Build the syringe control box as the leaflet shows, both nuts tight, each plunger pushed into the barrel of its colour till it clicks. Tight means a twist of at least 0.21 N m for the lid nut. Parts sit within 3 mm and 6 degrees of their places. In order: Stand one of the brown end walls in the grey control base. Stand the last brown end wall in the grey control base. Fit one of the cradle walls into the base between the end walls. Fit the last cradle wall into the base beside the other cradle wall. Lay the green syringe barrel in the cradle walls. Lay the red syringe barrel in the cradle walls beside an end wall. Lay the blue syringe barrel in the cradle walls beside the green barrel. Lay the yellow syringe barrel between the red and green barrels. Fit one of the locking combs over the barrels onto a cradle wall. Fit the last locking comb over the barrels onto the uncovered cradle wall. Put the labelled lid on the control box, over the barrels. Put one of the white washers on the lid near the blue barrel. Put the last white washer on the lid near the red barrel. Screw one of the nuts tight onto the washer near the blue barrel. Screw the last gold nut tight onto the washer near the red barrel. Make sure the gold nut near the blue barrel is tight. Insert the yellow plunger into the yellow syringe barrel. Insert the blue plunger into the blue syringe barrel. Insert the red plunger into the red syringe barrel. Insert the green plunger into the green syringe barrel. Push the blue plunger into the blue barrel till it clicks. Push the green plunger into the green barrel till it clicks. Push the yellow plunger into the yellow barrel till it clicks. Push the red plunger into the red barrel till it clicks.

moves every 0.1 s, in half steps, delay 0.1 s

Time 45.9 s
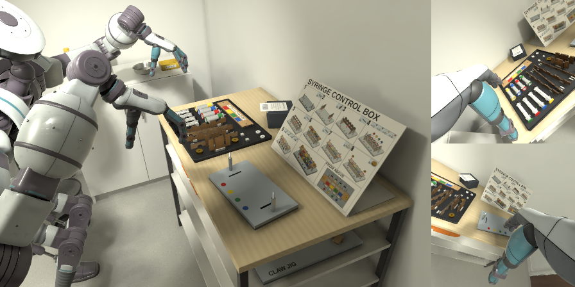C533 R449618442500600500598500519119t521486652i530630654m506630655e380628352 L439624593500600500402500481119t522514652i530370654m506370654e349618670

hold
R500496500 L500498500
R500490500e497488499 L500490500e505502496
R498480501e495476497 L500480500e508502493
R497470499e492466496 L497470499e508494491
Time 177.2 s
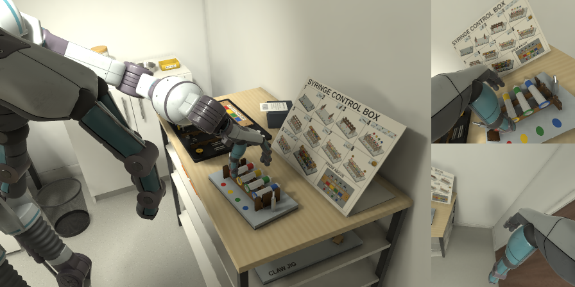C533 R464548310500600501599500487119t521486652i530630654m506630655e360554253 L516658460503600502413503451093t522499653i534385655m509385654e417610534

L491438537501522502500t500489500i500511500m500511500e488454559
L486474553501534502500t500489500i500511500m500511500
L483498564501538502500t500489500i500511500m500511500
L482504567499540503500t500490500i500511500m500511500
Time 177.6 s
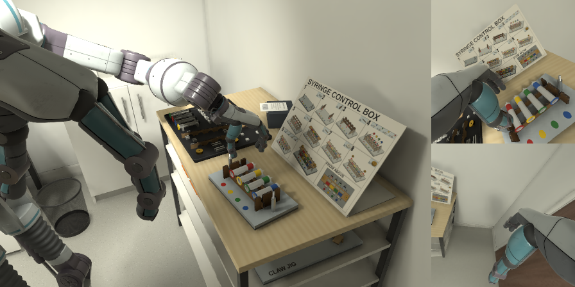C533 R464549310500600501599500487119t521486652i530630654m506630655e360553253 L514648468502600503405503468066t521485653i534399655m509399655e414602545

L482506567499540503500t500491500i500511500m500511500
L483506564498540501500t500491500i500511500m500511500
L483508564498540501500t500491500i500511500m500511500
L483506564499540503500t500491500i500511500m500511500
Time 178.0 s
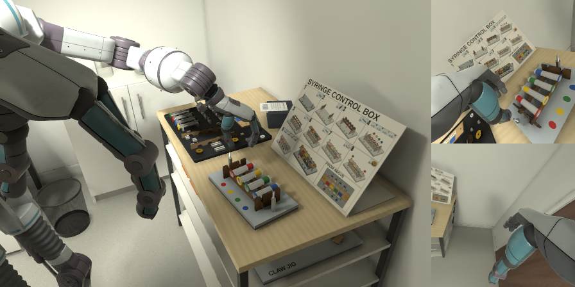C533 R464548310500600501599500487119t521486652i530630654m506630655e360553253 L510649482502600503400502496040t521474653i534413655m509413655e403592561

L484506566499540503500t500490500i500505500m500505500
L484508566499540503500t500501500i500501500m500501500
L484508566498540501500t500498499i500503499m500503499
L483508564496540501500t500499500i500502500m500502500
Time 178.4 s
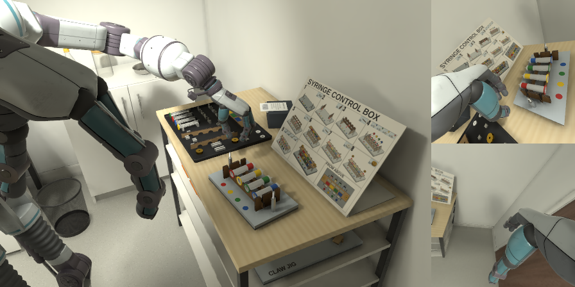C533 R464548310500600501599500487119t521486652i530630654m506630655e360554253 L507650495501600503403500525027t521467653i534419655m509420655e394581572

L483506564497540503500t500496500i500502500
L484506566499538503500t500496500
L484506566498538501500i500502499m500502499
L484508566499540503500t500499500i500501500m500500499
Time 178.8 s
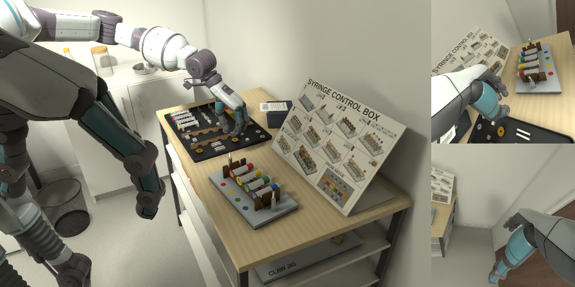C533 R464548310500600501599500487119t521486652i530630654m506630655e360553253 L503651508501600502414500551021t521463653i534422655m509422655e387571579

L485508568499540503500t500499500m500501500
L486508566499540503500t500496499i500501500m500502500
L484508566499538503500t500499500i500499500m500499501
L485506564498538501500t500501500i500499500e499494503
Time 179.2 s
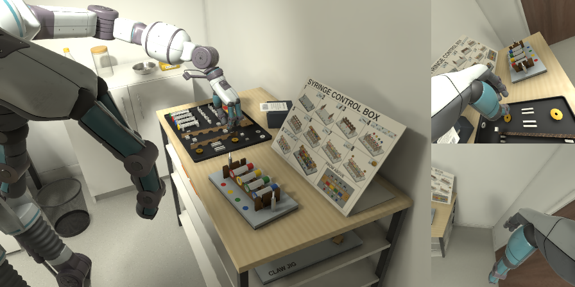C533 R464548310500600501599500487119t521486652i530630654m506630655e360553253 L500653522500600501433499574017t521461653i534423654m509424654e384567581

L485506564500538500500
L486512559501536502500
L490526545501528502500
L495542529501518502500
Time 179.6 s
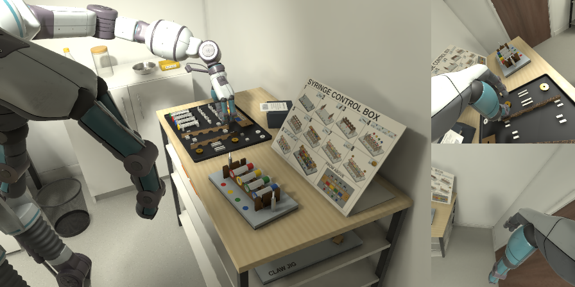C533 R464548310500600501599500487119t521486652i530630654m506630655e360554253 L496654535501600501454500589020t521462653i534422654m509422655e383567582

L496540514501510502500
L499528504
L500514500
L500508500
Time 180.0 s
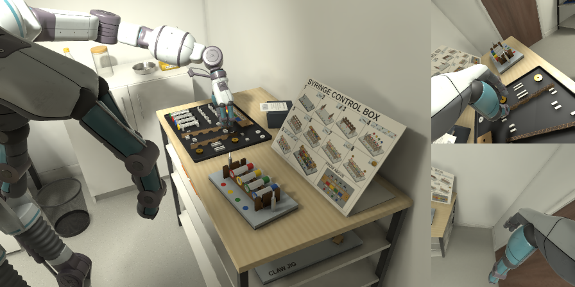C533 R464548310500600500599500487119t521486652i530630654m506630655e360554253 L496661537500600501460499592020t521462653i534422654m509422655e385571580

hold
hold
hold
L500512500
L497524499
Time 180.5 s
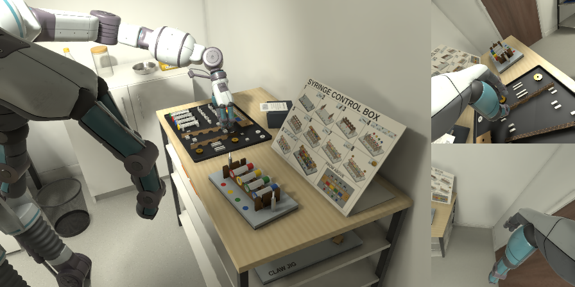C533 R464548310500600501599500487119t521486652i530630654m506630655e360554253 L496662537500600501460499592020t521462653i534422654m509422655e385572580

L497538497498500501500
L499546498
L499546498
L500536500
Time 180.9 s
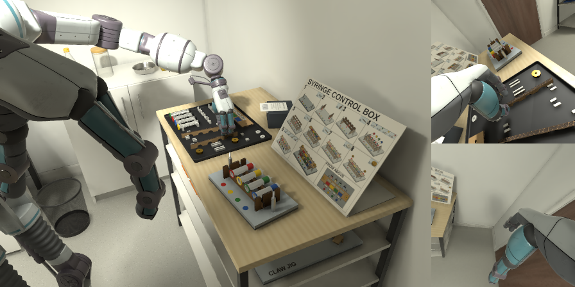C533 R464548310500600501599500487119t521486652i530630654m506630655e360554253 L495670537499600500460500592020t521462653i534422654m509422655e386575578

L500524500
L500518500
L500510500
hold
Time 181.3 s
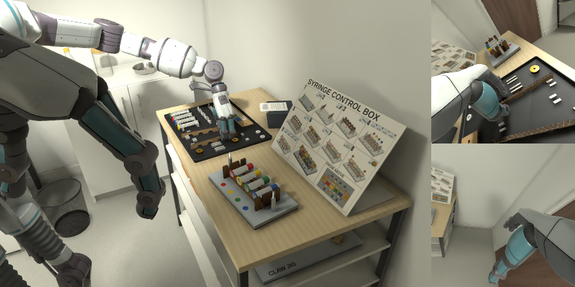C533 R464548310500600500599500487119t521486652i530630654m506630655e360554253 L496675537500600500460500592020t521462653i534422654m509422655e387579577

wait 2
Lt500498500i500503500m500504500
Lt500496500i500504500m500505500
Li500505500m500506499
Lt500496500i500505500m500506499
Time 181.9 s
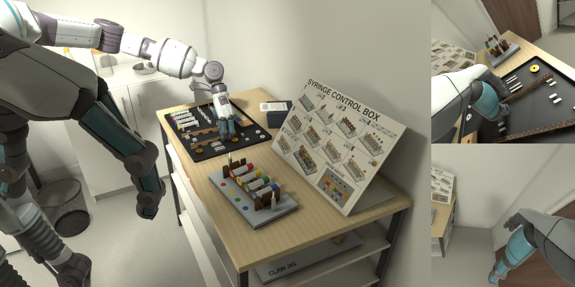C533 R464548310500600501599500487119t521486652i530630654m506630655e360554253 L495675537500600500460500592016t521461653i534424655m509425655e387579576

Lt500497500i500505500m500505500
Lt500497500i500505500m500504500
Lt500497500i500505500m500504500
Lt500496500i500505500m500502500
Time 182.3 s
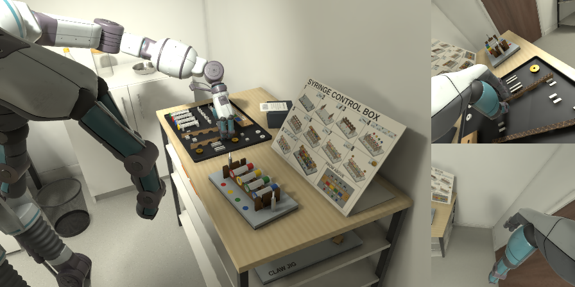C533 R464548310500600501599500487119t521486652i530630654m506630655e360554253 L495675537500600500460500592006t522457653i534430655m509431654e387579576

Lt500499500i500501500m500501500
Lt500495499i499501499m500502499
Lt501492497i499503498m500503498
hold
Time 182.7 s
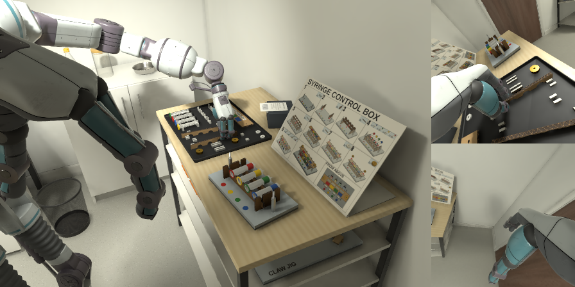C533 R464548310500600501599500487119t521486652i530630654m506630655e360554253 L495675537500600500460500592004t522456653i534432655m509432655e387579576

Lt501491497i499506498m499505498
hold
hold
L500492500
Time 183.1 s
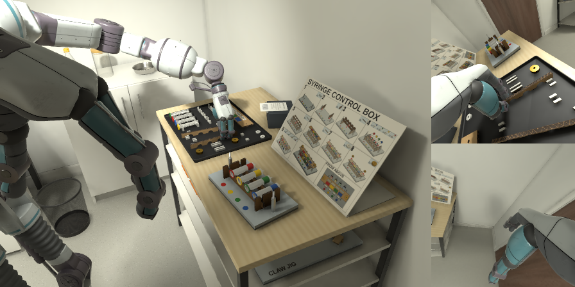C533 R464548310500600501599500487119t521486652i530630654m506630655e360554253 L495675537500600500460500592002t522455653i534433654m509433654e387579576

L500484500
L500476500
L498472501e499476509
L500458500e495474510
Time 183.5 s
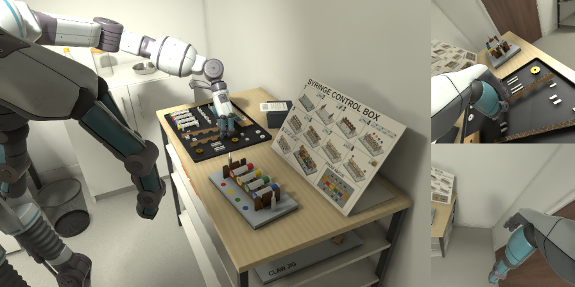C533 R464548310500600501599500487119t521486652i530630654m506630655e360554253 L495673537500600500460500591002t522455653i534433654m509433654e386577577

L502440499500498500500e492468513
L500420494498496501500e487460517
L501408483499490503500
L505426465497478505500
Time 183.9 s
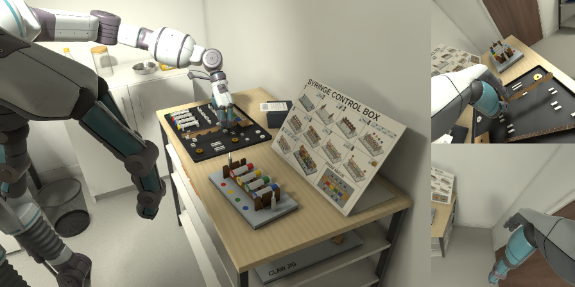C533 R464548310500600501599500487119t521486652i530630654m506630655e360553253 L496661536500600500458500591002t522455653i534433654m509433654e384570580

L508460447497466505500
L509486438497462505500
L510492436497462505500
L508496436497462505500
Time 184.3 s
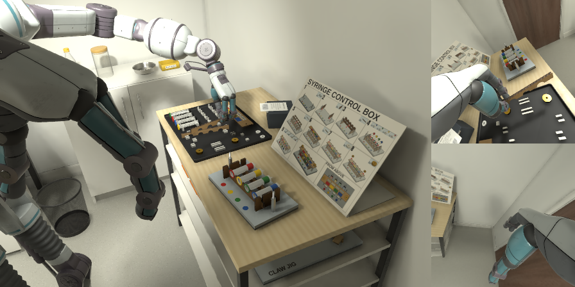C533 R464549310500600501599500487119t521486652i530630654m506630655e360554253 L497650527496600499440499580002t522455653i534433654m509433654e383565582

L508496436497460505500
L508496436499460504500
L509496438500460506500
L509498438500460506500
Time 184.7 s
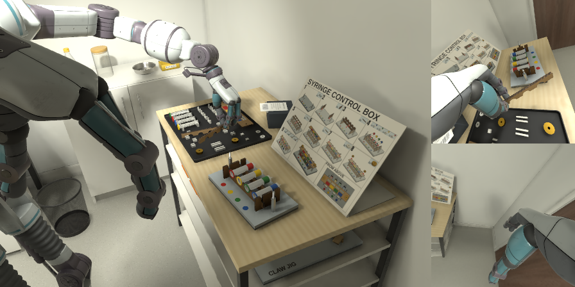C533 R464548310500600500599500487119t521486652i530630654m506630655e360553253 L499649513493600496420496560002t522455653i534433654m509433654e385566581

L509498438502462506500
L508498436502462506500
L509496438502460506500e534528476
L509498438502460508500e539530470
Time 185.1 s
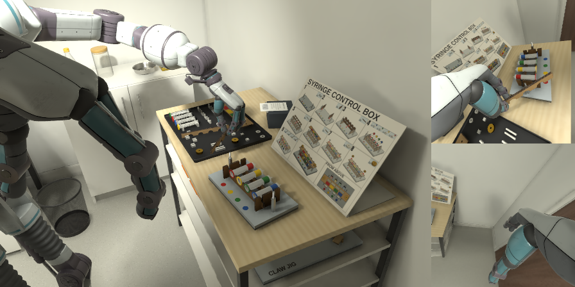C533 R464548310500600500599500487119t521486652i530630654m506630655e360553253 L500649500489599495407492535002t522455653i534433654m509433654e390571577

L510496436502462508500
L508498436502462508500
L508500436505462509500
L509498438505460509500
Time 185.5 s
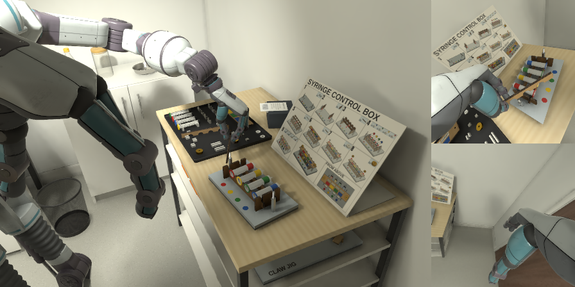C533 R464548310500600500599500487119t521486652i530630654m506630655e359553253 L502648487486599492401486507002t522455653i534433654m509433654e398578570

L511496437505460509500
L508500436505462509500
L508498436508462510500
L507500439508464510500e562530431
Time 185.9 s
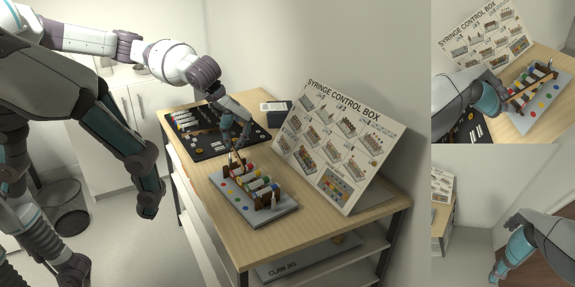C533 R464548310500600500599500487119t521486652i530630654m506630655e360553253 L504647474482598490404480478002t522455653i534433654m509433654e409587559

L508504441508466510500
L507522456504474507500
L505534469504482505500
L500538487
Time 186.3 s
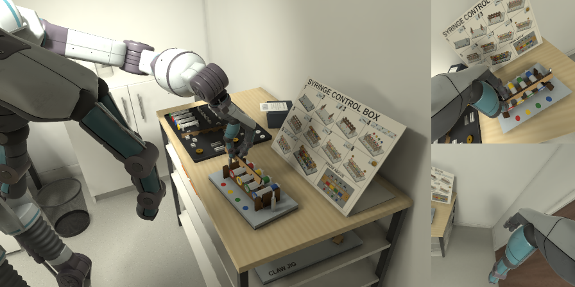C533 R464549310500600500599500487119t521486652i530630654m506630655e360554253 L506649462479597489414476455002t522455653i534433654m509433654e420594546

L499526496
L501514502
L500508500
hold
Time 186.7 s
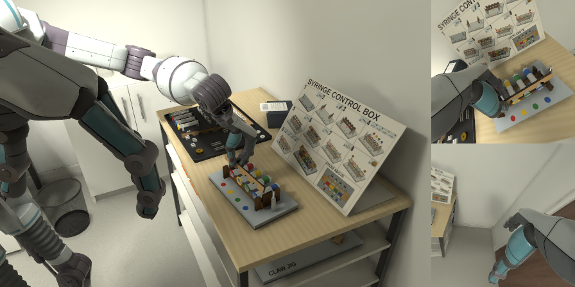C533 R464548310500600500599500487119t521486652i530630654m506630655e360554253 L506655460478597489416476452002t522455653i534433654m509433654e421597542

L500502500
L500502500
hold
hold
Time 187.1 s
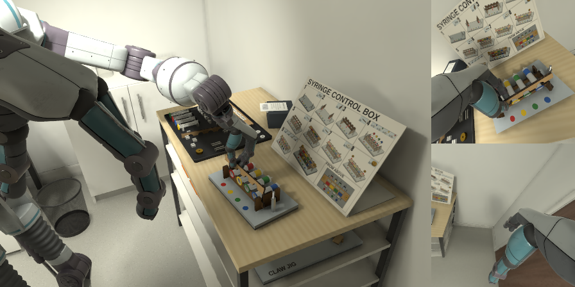C533 R464548310500600501599500487119t521486652i530630654m506630655e360554253 L506655460478597489416476452002t522455653i534433654m509433654e421597542

hold
L500504500501500497500
L498508501502502493500
L496514501504502492500
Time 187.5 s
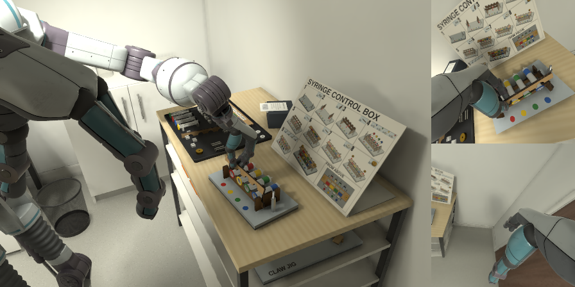C533 R464548310500600501599500487119t521486652i530630654m506630655e360554253 L506656460480597490415477452002t522455653i534433654m509433654e420597542

L497514503504502492500
L498514501
L501510502
L502506499
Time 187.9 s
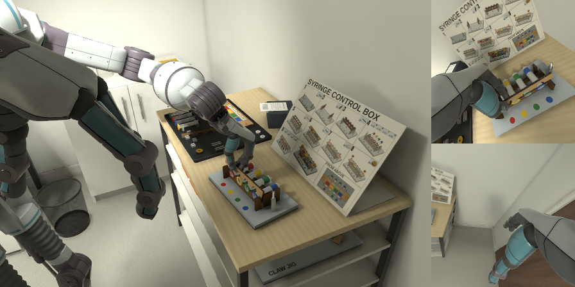C533 R464548310500600501599500487119t521486652i530630654m506630655e360554253 L506659461483598492414482453002t522455653i534433654m509433654e419598543

L503504501
hold
L503502501
L503502501t500492498m500505498
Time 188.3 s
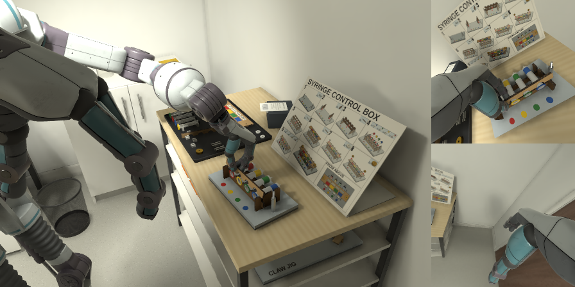C533 R464548310500600501599500487119t521486652i530630654m506630655e360554253 L506660461483598492414482453002t522455653i534433654m509433654e419599543

L503502501
L503502501
L503500501501500497500
L497500499506500487500
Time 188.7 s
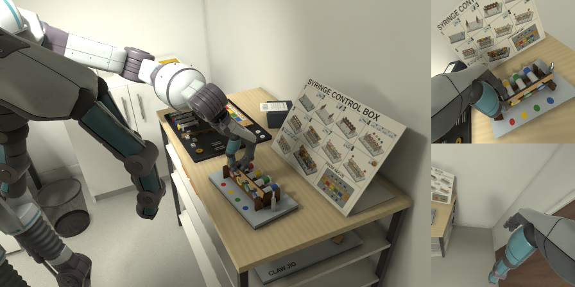C533 R464548310500600501599500487119t521486652i530630654m506630655e360554253 L507660461484598492414482453002t521455653i534433654m509433654e419599543

L492502496513500477500e495502504
L487506494516500472500
L487506494517500474500
L492506496510500484500
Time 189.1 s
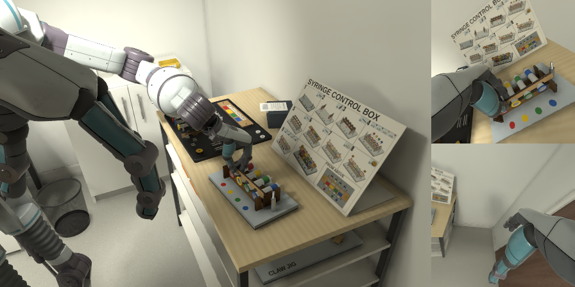C533 R464548310500600501599500487119t521486652i530630654m506630655e360554253 L506660461500600501412500452002t521455653i534433654m509433654e418599543

L497504497
hold
L500502500500500500500
hold
